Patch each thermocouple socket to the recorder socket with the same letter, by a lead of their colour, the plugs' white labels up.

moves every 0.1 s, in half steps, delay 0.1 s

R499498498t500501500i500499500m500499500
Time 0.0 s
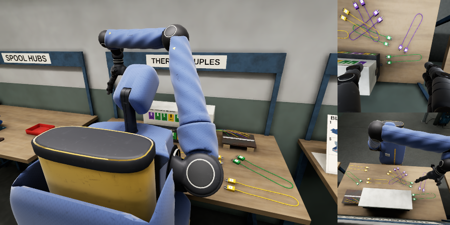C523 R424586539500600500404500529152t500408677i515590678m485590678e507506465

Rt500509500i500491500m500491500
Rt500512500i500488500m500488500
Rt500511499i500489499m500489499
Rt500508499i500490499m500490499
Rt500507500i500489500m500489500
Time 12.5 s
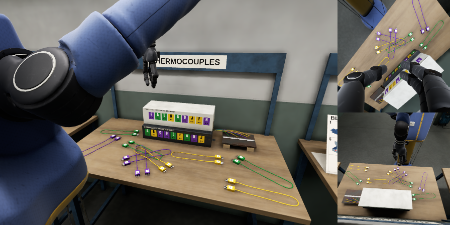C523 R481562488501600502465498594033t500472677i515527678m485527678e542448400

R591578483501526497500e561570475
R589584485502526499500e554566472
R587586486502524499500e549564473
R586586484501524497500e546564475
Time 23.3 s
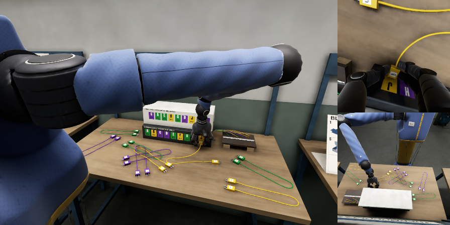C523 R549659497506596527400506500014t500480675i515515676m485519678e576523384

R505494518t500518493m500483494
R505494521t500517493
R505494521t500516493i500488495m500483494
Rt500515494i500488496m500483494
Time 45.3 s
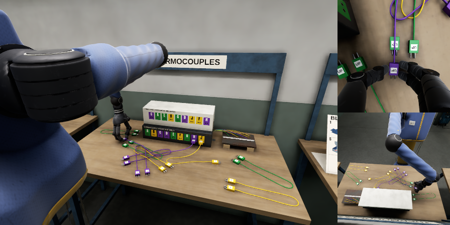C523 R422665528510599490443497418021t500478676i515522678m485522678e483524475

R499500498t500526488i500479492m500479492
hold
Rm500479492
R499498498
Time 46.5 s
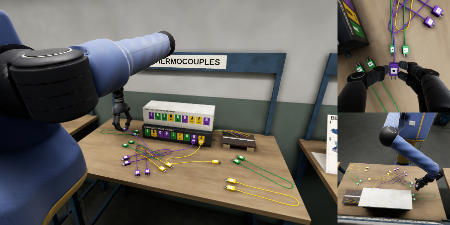C523 R426642526508599491435498424019t500480676i515521678m485521677e494509471

R586414455499532503500t500525488i500479492m500479492e593430441
R597432450499534503500t500525489e597438433
R603446448501534504500t500524489i500480492m500480492e604462425
R610456448501534504500e609482419
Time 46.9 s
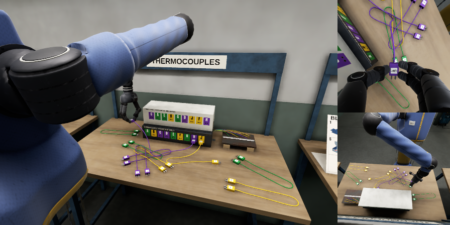C523 R443624518503600491420498441019t500480676i515521678m485521677e513495458

R616464449501536502500e609490412
R618472452501538502500e604498408
R616480456501538502500t500521491i500482494m500482494e595506410
R619482461503536501500t500516493i500486495m500486495e592508405
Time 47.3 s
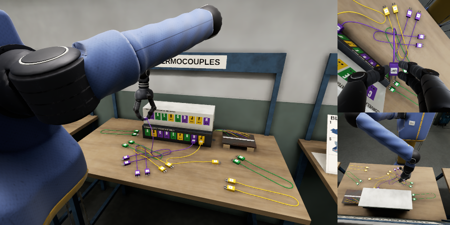C523 R467617507499600493407496463019t500480676i515521678m485521677e537492439

R620490466503536501500t500517493i500485495m500485495e583512406
R624496468503536501500t500516494i500486495m500486495e578516405
R623500471503534501500e566520413
R624504472504534499500e562522411
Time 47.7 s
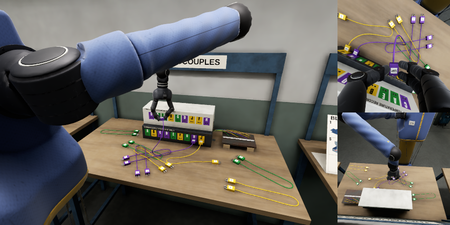C523 R493615500495600496401495489019t500479676i515521678m485521677e555493419

R623504473504532499500t500518493i500485495m500485495e552522417
R624504475503532498500t500517493i500486495m500487495e548522418
R622504476503528498500t500518493m500486495e539520427
R622510479503526498500e534520433
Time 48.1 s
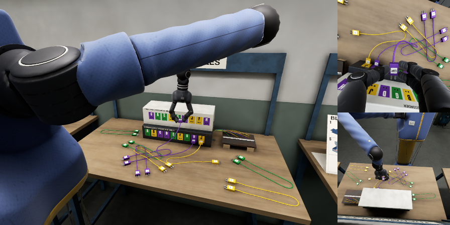C523 R520616494495600500401495513019t500479676i515521678m485521677e567497400

R621518492502522499500e526526450
R615528505502516499500t500520492i500484494m500484494e515526475
R593536526502510499500t500517493i500486495m500486495
R563538539e495532528
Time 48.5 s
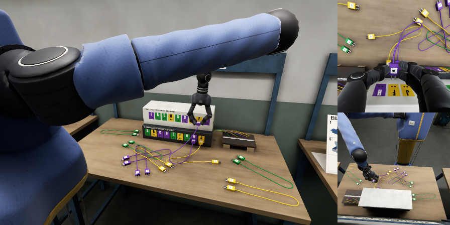C523 R546621492495600502404494529019t500479676i515521678m485521677e572502389

R533534538t500520492i500484494m500484494e493532532
R512522528t500522490i500482493m500482493
R500508514t500523490i500481493m500481493
Rt500518493i500485495m500485495
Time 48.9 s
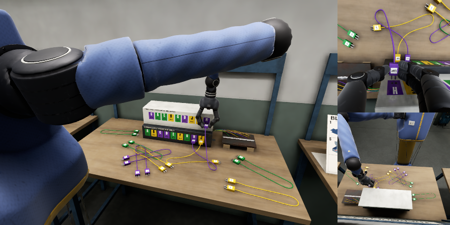C523 R556629500495600503405494531019t500479676i515521678m485521677e571507395

Rt500516494i500487495m500487496
hold
Rt500516494
hold
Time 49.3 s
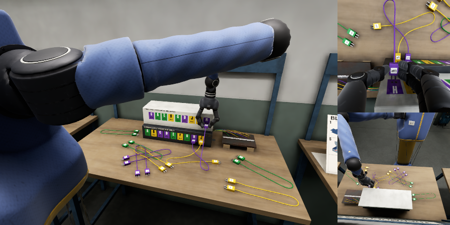C523 R556628500495600503405495530019t500479676i515521678m485521678e571507395

R496496501
hold
R494496499
hold
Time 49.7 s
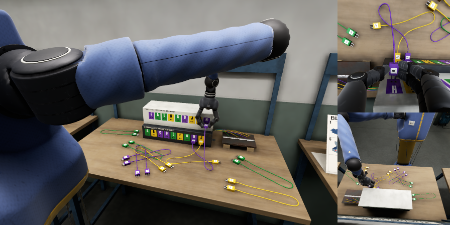C523 R555629500495600503405495530019t500479676i515521678m485521678e571507395

hold
hold
hold
hold
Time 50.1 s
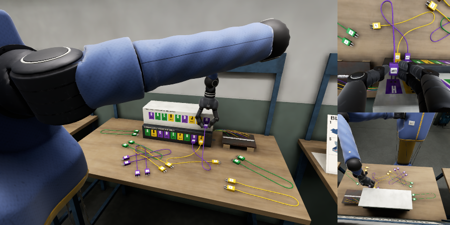C523 R555629500495600503405495530019t500479676i515521678m485521678e571507395

R498496504501500497500
R498494508
R498494508
R500496507499498498500
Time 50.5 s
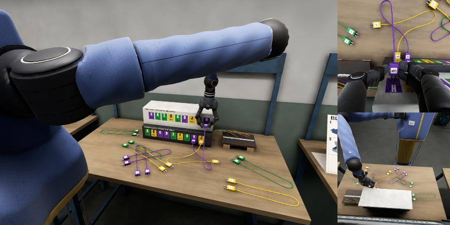C523 R555628501496600503405496530019t500479676i515521678m485521678e570507396

R500496507
R500496510
R501496512
R500496510t500512496i500490497m500490497
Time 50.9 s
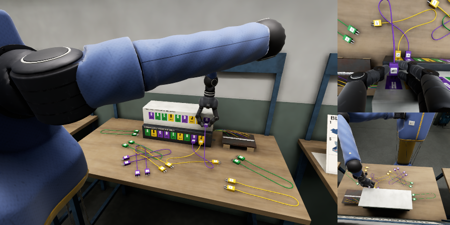C523 R556628503497600503405496530019t500479676i515521678m485521678e569506399

Rt500504499i500497499m500497499
R496496501502500499500t500499500i500501500m500501500
R494498499507496495500t500498500i500502500m500502500
R492500496512490492500m500502500
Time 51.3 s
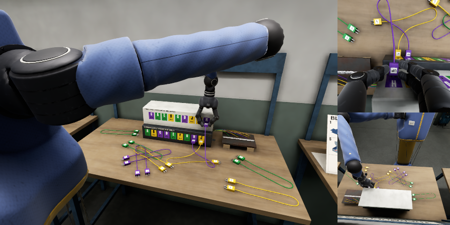C523 R556628504497600503404496529022t500478677i515522678m485522678e569507399

R492502491520482486500
R490504490526476485500
R491504487527474483500t500501499
R492504488524476486500t500501500i500496500m500496500
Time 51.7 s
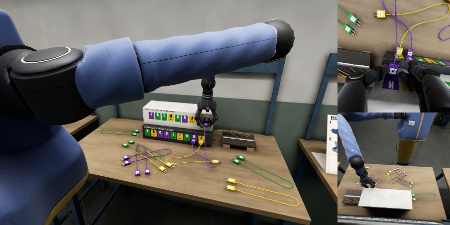C523 R555630504504599516401502517026t500475677i515523678m485523678e573507390

R495502493516486491500t500501500i500495500
Rt500501500m500496500
Rt500505498i500498499m500498499
Rt500516494i500490496m500491496
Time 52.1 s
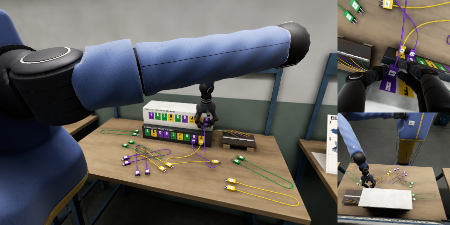C523 R555631503509596528400507507023t500475677i515520678m485520678e576510382

Rt500525489i500482492m500483493
Rt500531485i500476490m500479491
R499494498
Ri500480492e498494504
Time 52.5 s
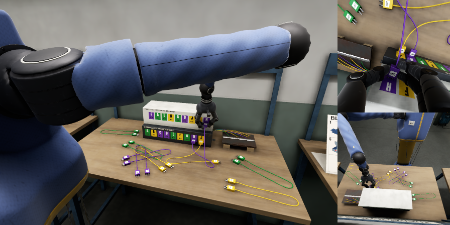C523 R555631503509596528400507507015t500479675i515516676m485518676e576510381

R499494498t500526488i500482493m500480493
Rt500521491i500486495m500485495
Rt500519492i500488495m500486495
Rt500518493i500488496
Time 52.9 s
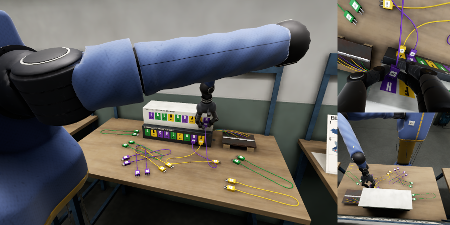C523 R555631503508596528400507507015t500480675i515516676m485518677e576508382

Rm500486495
hold
R499494498499498498500t500520491i500486495m500485494
R502494499497492502500t500518492i500488495m500486495
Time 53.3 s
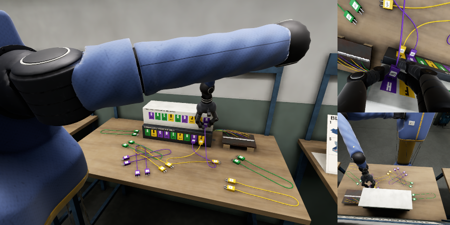C523 R555631503508596528400507507015t500479676i515516677m485518677e576508382

R504494499495484503500t500520492i500486495m500485495
R505494504497488502500t500522490i500485494m500483493
R503494508t500523490i500484494m500482493
R502496513500500500500t500522490
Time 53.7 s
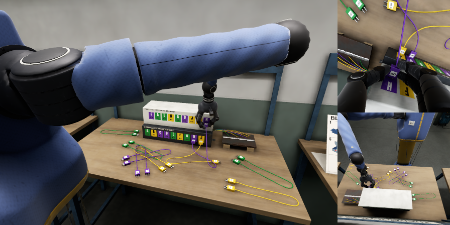C523 R556630503505597525400505499015t500480676i515516677m485519677e576508382

R503496515t500521491m500483494
R503494518i500485494
R503496515
Rt500520492i500486495m500484494
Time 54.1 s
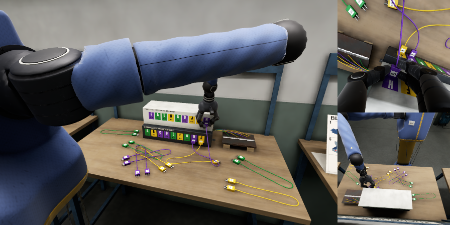C523 R557630504504597525400505498015t500480675i515517677m485519677e575508384

Rt500519492
R501496512
Rt500518492
Ri500486495m500484494
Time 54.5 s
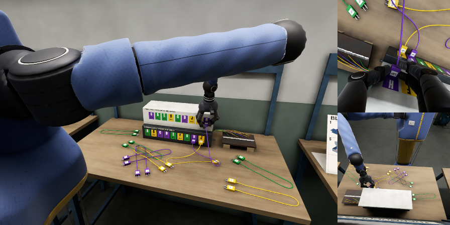C523 R557630504504597524400504498015t500481675i515517677m485520678e575508385

R499496506t500512495i500490497m500489496
R496496501t500502499i500499500m500497499
R496496501t500494501i500506501m500503500
R494494502t500494501i500507501m500505501
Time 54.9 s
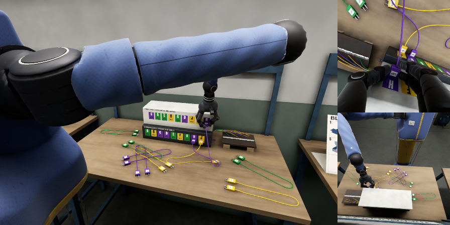C523 R557630504504597525400505498016t500480676i515517677m485520677e575508384

R494488502t500494501i500508502
R493480500t500495501i500510502m500505501
R490476485500496500500t500497500i500510501m500504500
R487476463497490499500i500507500m500502500
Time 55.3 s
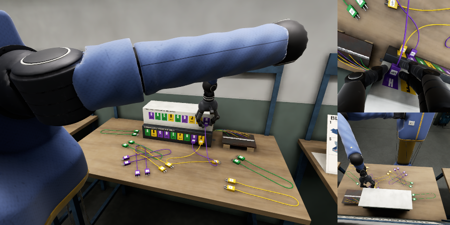C523 R557629505504597525400505498029t500473677i515525678m485525678e575508383

R489472435494484502500i500501500e513492452
R494468414492478503500i500497500e516490435
R514478398491472501500e519498419
R536496394488470501500
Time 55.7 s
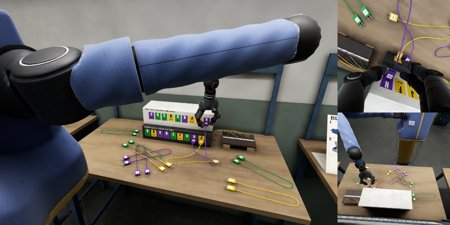C523 R555623493501597522401504487034t500472677i515530678m485527678e578506373

R563520408487468502500
R581538427486466500500
R592554443487466499500e504518485
R593560455489468498500e501512504
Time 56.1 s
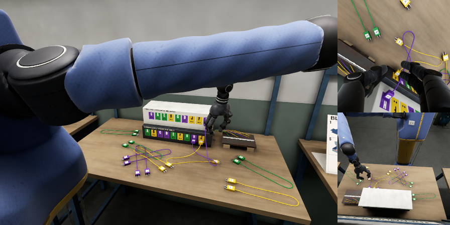C523 R567627474496599514407501464033t500472677i515527678m485527678e581509359

R589564460489470498500e500516517
R583570462489470495500e498520528
R566572469491474494500e499534527
R545568481494478495500e499550527
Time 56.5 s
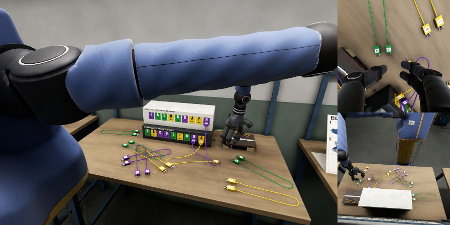C523 R588643464494600504419498442033t500472677i515527678m485527678e581514362

R524554488496486498500e501548516
R507536493
R499512498
hold
